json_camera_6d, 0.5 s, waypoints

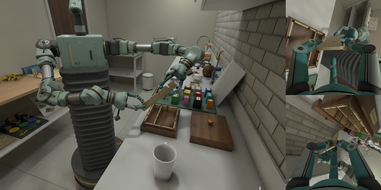R 0 53 752, 95 22 24, -13 -45 88, 0, tips 0 -10 146, 6 4 145, -4 4 145. L 112 -37 748, -69 73 -4, -44 -46 -77, 66, tips 0 41 147, 35 -21 147, -36 -21 146. Base. Camera 533, 1 -90 -44
{"right": {"position": [0.000, 0.053, 0.752], "rotation": [-0.302, 0.865, 0.400, -0.126, -0.452, 0.883], "gripper": 0.000, "thumb": [0.000, -0.010, 0.146], "index": [0.006, 0.004, 0.145], "middle": [-0.004, 0.004, 0.145]}, "left": {"position": [0.112, -0.037, 0.748], "rotation": [0.575, 0.509, -0.640, -0.445, -0.462, -0.767], "gripper": 0.066, "thumb": [0.000, 0.041, 0.147], "index": [0.035, -0.021, 0.147], "middle": [-0.036, -0.021, 0.146]}, "base": [0.000, 0.000, 0.000]}

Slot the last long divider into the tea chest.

{"right": {"position": [0.000, 0.052, 0.753], "rotation": [-0.301, 0.866, 0.400, -0.125, -0.452, 0.883], "gripper": 0.038, "thumb": [0.000, 0.019, 0.125], "index": [-0.028, -0.016, 0.113], "middle": [0.027, -0.016, 0.112]}, "left": {"position": [0.106, -0.063, 0.789], "rotation": [0.575, 0.509, -0.640, -0.444, -0.463, -0.767], "gripper": 0.066, "thumb": [0.000, 0.042, 0.147], "index": [0.035, -0.021, 0.147], "middle": [-0.036, -0.021, 0.146]}, "base": [0.000, 0.000, 0.000]}
